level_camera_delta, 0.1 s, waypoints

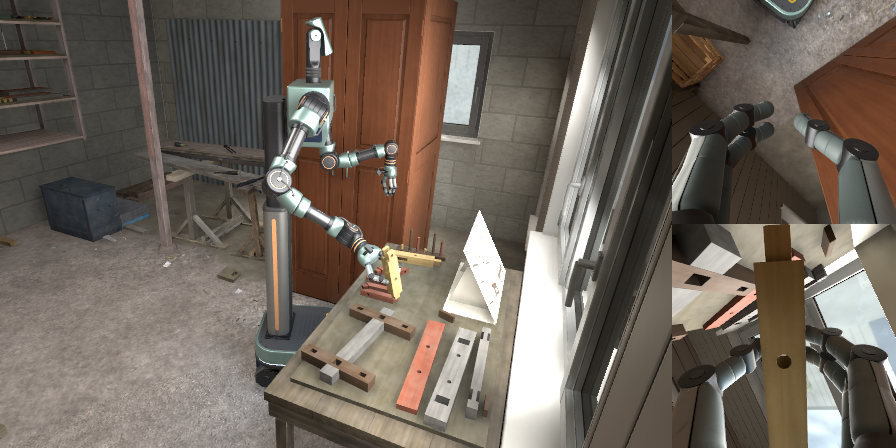R 210 753 1286, 63 34 -69, 77 -36 53, 32, tips 0 -25 145, 12 24 146, -12 24 146. L 291 744 2138, 0 100 0, -45 0 89, 19, tips 0 18 146, 12 -18 147, -12 -17 147. Base. Camera 915, 1 40 92, 100 -3 0

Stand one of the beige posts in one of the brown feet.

R480490470483481508485t500531487i500476491m500476491 L501500501500499501499t500500499i500500500m500500500 B500501501
